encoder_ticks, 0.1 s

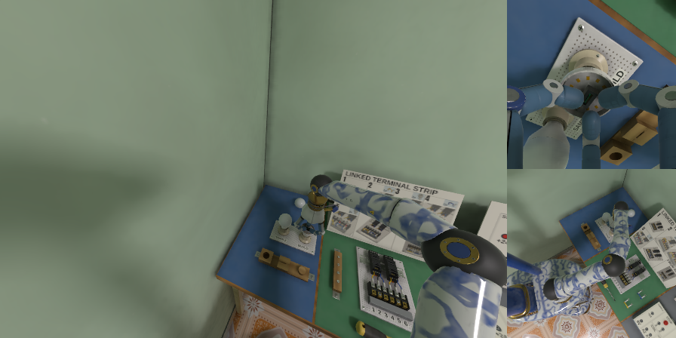R joints 4 55 64 87 128 -71 50, 492 290 85, 0 -1 -100, -95 -30 0, 17, tips 0 -17 132, 14 8 132, -15 8 132. Torso joints 484. Base. Camera 9 205 724, 63 50 -59, 62 -78 0
2095,2677,2775,3041,3508,1243,2622,17,0,-17,132,14,8,132,-15,8,132,484,0,0,2048

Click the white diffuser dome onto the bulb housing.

2099,2659,2789,3027,3526,1217,2610,18,0,-17,132,14,8,132,-15,8,132,484,0,0,2048
